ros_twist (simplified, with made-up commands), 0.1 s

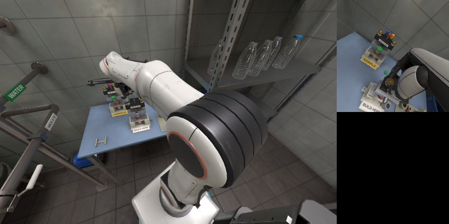R 574 -48 1031, 0 -1 -100, 92 -38 0, 8, tips 14 46 177, 27 87 179, 9 64 99, -14 59 89, -31 58 80. Base. Camera 3 103 1461, 54 -46 -70, -65 -76 0

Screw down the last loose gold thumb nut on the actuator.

twist: {linear: {x: 0.000, y: 0.000, z: 0.000}, angular: {x: 0.00, y: 0.00, z: 0.00}}
gripper: {position: 0.000}
thumb: {thumb_x: 0.000, thumb_y: 0.000, thumb_z: 0.000}
index: {index_x: 0.000, index_y: 0.000, index_z: 0.000}
middle: {middle_x: 0.000, middle_y: 0.000, middle_z: 0.000}
ring: {ring_x: 0.000, ring_y: 0.000, ring_z: 0.000}
little: {little_x: 0.000, little_y: 0.000, little_z: 0.000}
cmd_vel: {linear: {x: 0.000, y: 0.000}, angular: {z: 0.00}}
